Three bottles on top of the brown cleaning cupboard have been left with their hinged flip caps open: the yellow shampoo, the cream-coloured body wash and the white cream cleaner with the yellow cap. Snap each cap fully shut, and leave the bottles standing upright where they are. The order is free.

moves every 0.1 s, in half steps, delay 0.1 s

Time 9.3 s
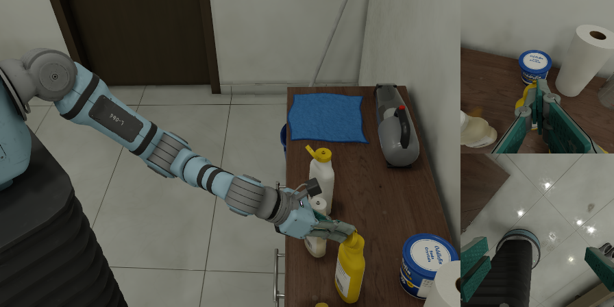C543 R409677264500600500424500435120e372638307 L543698395582558505513490401000e453676433

L523496509
L523510509
L521516507
L516520504
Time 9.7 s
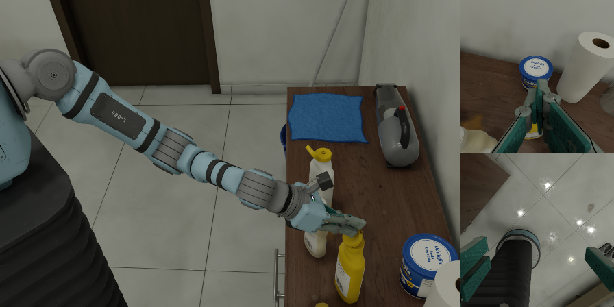C543 R409677264500600500424500435120e372638307 L549697396581558505513490401000e456674432

L508520503
L502518502
L500512502
L498510502500500500500
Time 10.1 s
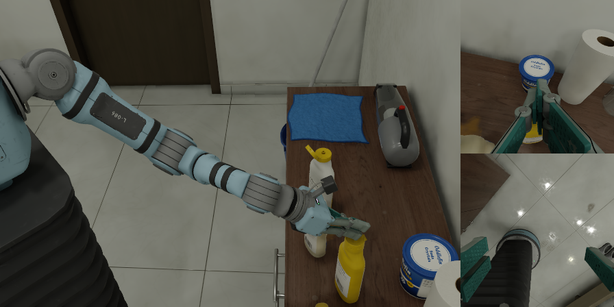C543 R409677264500600500424500435120e372638307 L550700397582557505513490401000e457673431

L500510500
hold
hold
L502508502
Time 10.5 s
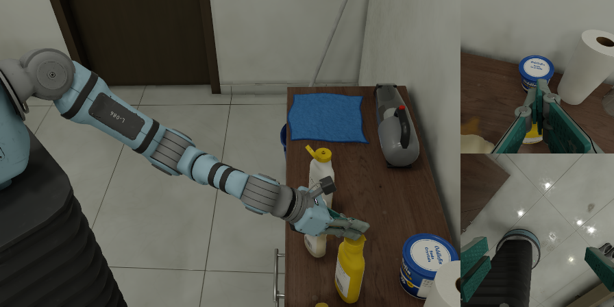C543 R409677264500600500424500435120e372638307 L550700397582557505513490401000e456674431

R502500500 L498494502500498502500
L490480503500494502500
L467466510500492500500
L438466517500492500500
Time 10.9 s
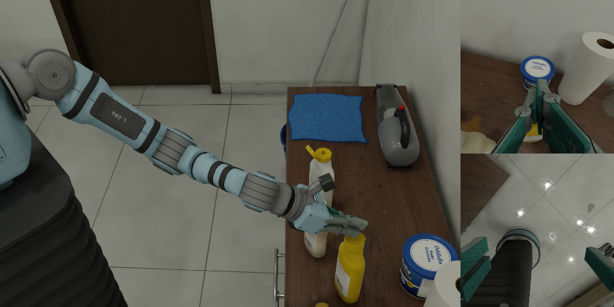C543 R409677264500600500424500435120e372638307 L549698397582557507515490402000e456674432

L413486524500490500500
L406510527502488500500
L410528526502488500500
L425536519500490502500
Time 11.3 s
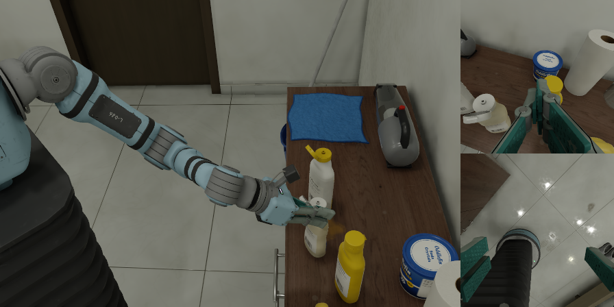C543 R409677264500600500424500435120e372638307 L531696402582557511521490403000e450678440

L446532514500490502500
L467526510502492502500
L485514504
L494506501
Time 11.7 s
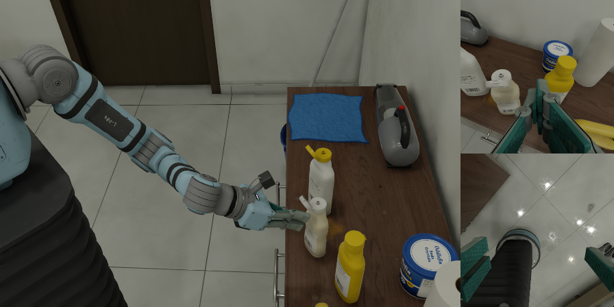C543 R409677264500600500424500435120e372638307 L521702405580557516526490404000e441683443

L498500502500498500500
hold
hold
L493506509
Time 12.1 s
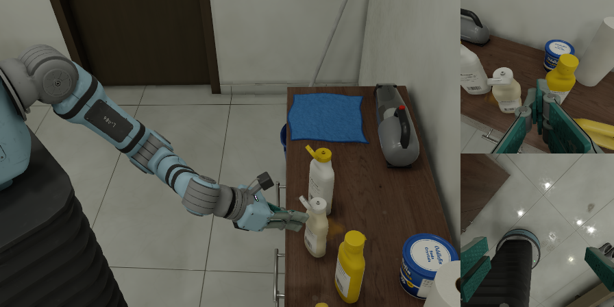C543 R409677264500600500424500435120e372638307 L521702405580557516527490404000e441683443

L485516524500502500500
L476532548
L474544563500502500500
L485546563
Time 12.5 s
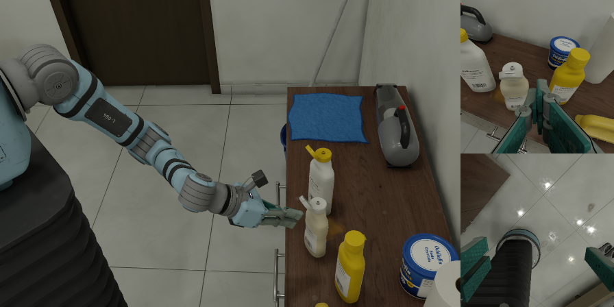C543 R409677264500600500424500435120e372638307 L518707411581557516526490404000e439682450

L502538551
L514516532
L518494514
L515482506
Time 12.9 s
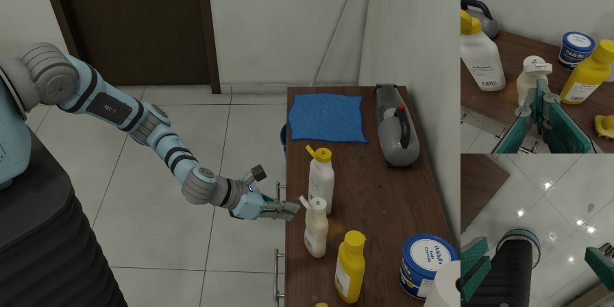C543 R409676264500600500424500435120e372638307 L518712421581557515525490404000e438678461

L512480503
L513482506500502500500
L517486508
L521492510
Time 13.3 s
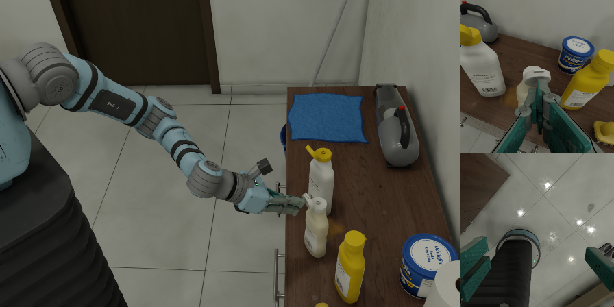C543 R409677264500600500424500435120e372638307 L522709422581557515525490404000e442675463

L525494511
L525484511
L523470509
L523464509
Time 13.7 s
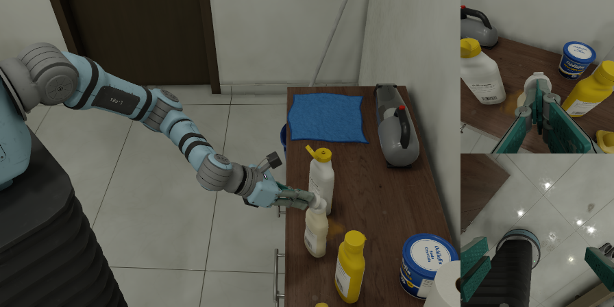C543 R409677264500600500424500435120e372638307 L527706424581557514525490404000e446671465

L525466511
L523482511
L521500510
L521512509
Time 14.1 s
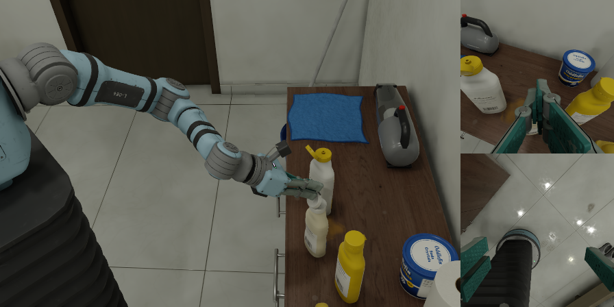C543 R409677264500600500424500435120e372638307 L532701426581558514525490404000e451665467

L517516508
L511518505
L505520505
L502516502
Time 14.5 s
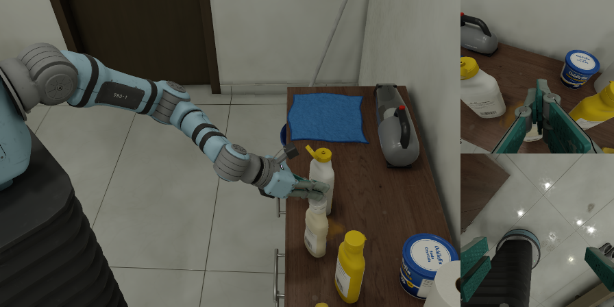C543 R409677264500600500424500435120e372638307 L535705427581557515525490404000e451666466

L498510500
hold
L502510502
hold
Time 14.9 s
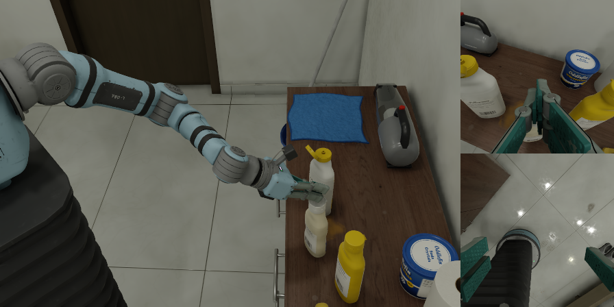C543 R408677264500600500424500435120e372638307 L535705427581557514524490404000e450667465

hold
L500494502507490505500
L499478506513480508500
L498460520517474508500
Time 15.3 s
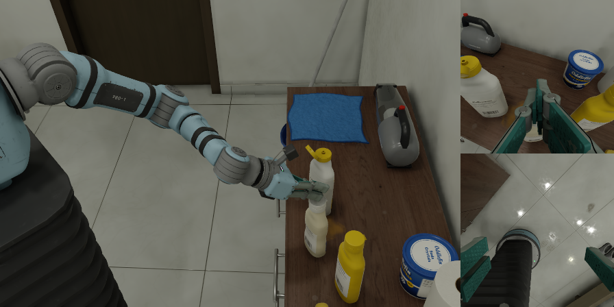C543 R409677264500600500424500435120e372638307 L535704428580557520529493404000e451668464

L492456533519470508500
L488472535519472508500
L488492531517478508500
L492502519510486503500
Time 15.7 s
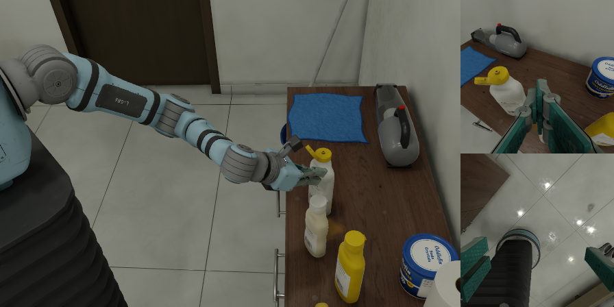C543 R409677264500600500424500435120e372638307 L534698434571558540545507411000e454669457

hold
L500500500502498500500
L500500500
hold
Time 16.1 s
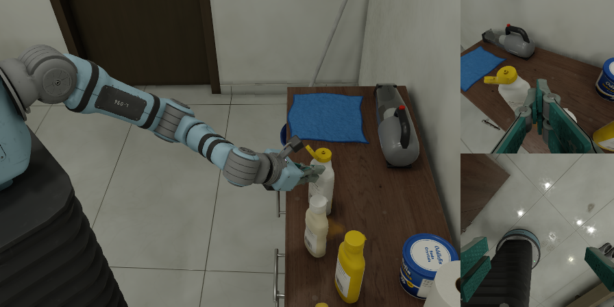C543 R409677264500600500424500435120e372638307 L533698435568558545549510413000e454670454

L498500502
L489502511
L479508526500498500500
L462518550
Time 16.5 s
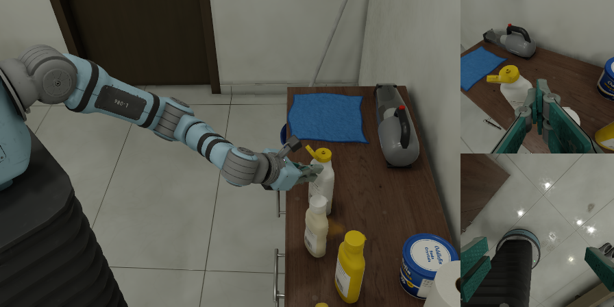C543 R409677264500600500424500435120e372638307 L532699437568557546549510414000e454670455

L452526567500496500500
L464530568
L485526561
L504510539500496502500
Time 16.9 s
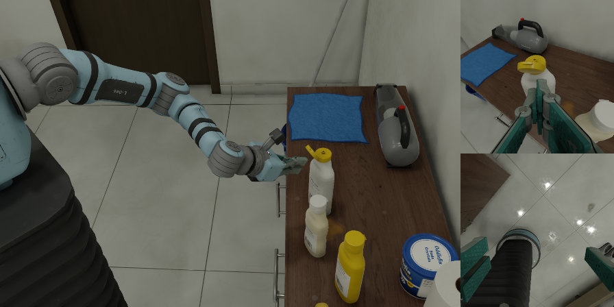C543 R409677264500600500424500435120e372638307 L525704449568557546550510414000e451663469

L514490518
L517480506
L513480506
L513482508
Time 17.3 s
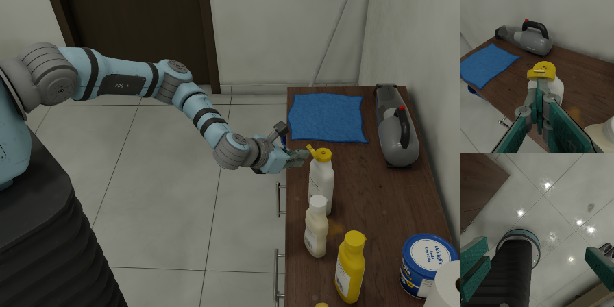C543 R409677264500600500424500435120e372638307 L527703453567557547552510415000e453657473

L517486510
L523492511
L525496511
L525484511
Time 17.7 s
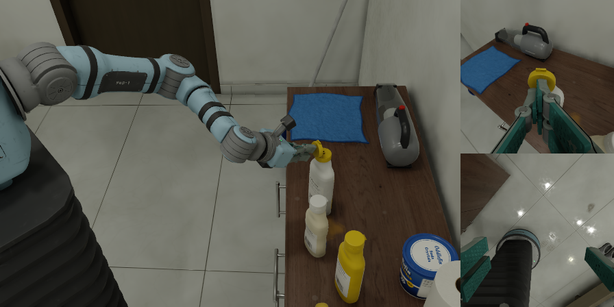C543 R409677264500600500424500435120e372638307 L531700455566558548552510415000e455654473

L523470511
L521464509
L523466511
L523482511
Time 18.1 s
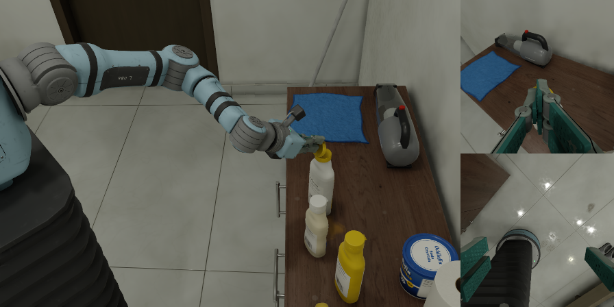C543 R409677264500600500424500435120e372638307 L536695457567558547552510415000e459648474

L523500511
L519514508
L517520506
L512520503
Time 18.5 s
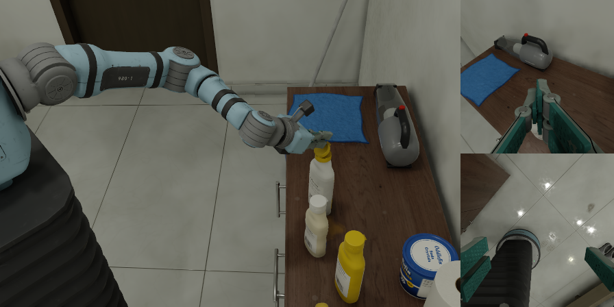C543 R409677264500600500424500435120e372638307 L541695460566558548552510415000e460648472

L506520503
L502516500
L498510500
L498510500
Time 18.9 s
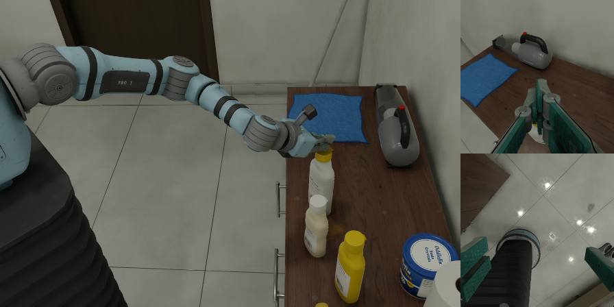C543 R409677264500600500424500435120e372638307 L543698460567557548552510415000e459653470

hold
hold
L500494500
L496478498500502502540
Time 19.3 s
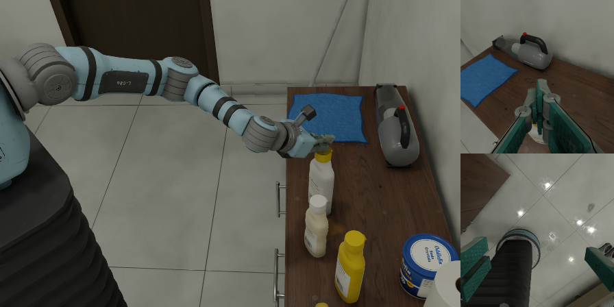C543 R409677264500600500424500435120e372638307 L542698460567557548552510415000e458653470

L485452490500500500540
L470436478498500500540
L450438464500500502540
L435450454500500502540
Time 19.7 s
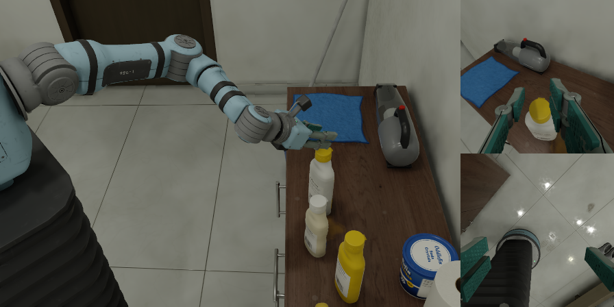C543 R409677264500600500424500435120e372638307 L538688457568557547551509414045e461642474

L431466454500498502540
L438482459500498502540
L455492471500498502536
L470498482
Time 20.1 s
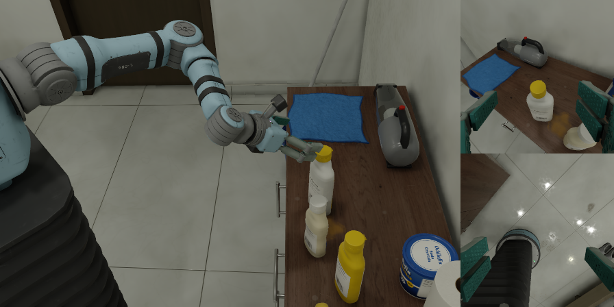C543 R409677264500600500424500435120e372638307 L525681447568557546551509414109e463634475

L485500492
hold
L498500500
hold
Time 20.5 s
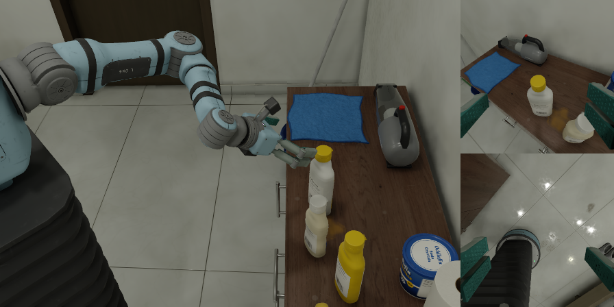C543 R409677264500600500424500435120e372638307 L522681446567557547551509415120e462640474

hold
hold
hold
hold
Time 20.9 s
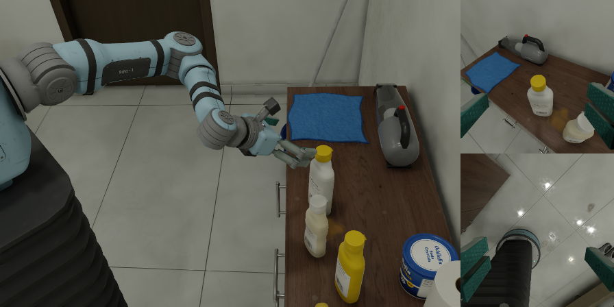C543 R409677264500600500424500435120e372638307 L522681445567557547551509415120e462641474

hold
hold
hold
hold
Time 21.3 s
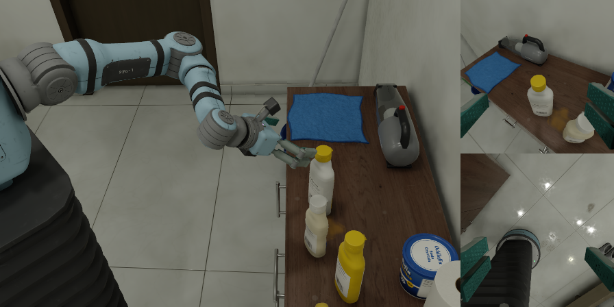C543 R409677264500600500424500435120e372638307 L522681446567557547551509415120e462641474

done
